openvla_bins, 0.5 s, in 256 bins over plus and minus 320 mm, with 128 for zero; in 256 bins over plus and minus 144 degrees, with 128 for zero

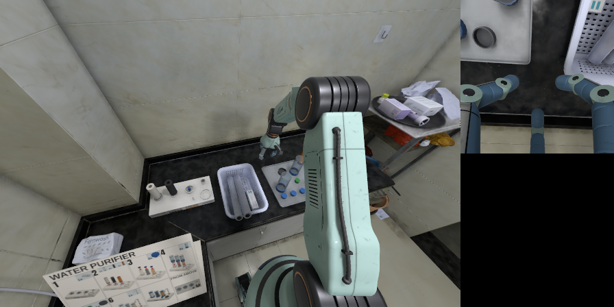R 196 1 850, -3 62 79, -98 -16 9, 53, tips 0 -35 147, 30 17 147, -29 18 147. Base. Head -16 48. Camera 827, 0 -67 -74

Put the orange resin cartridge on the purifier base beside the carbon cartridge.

181 117 140 127 132 131 95 128 128 128 128 128 128 128 128 128 128 128 128 128 128
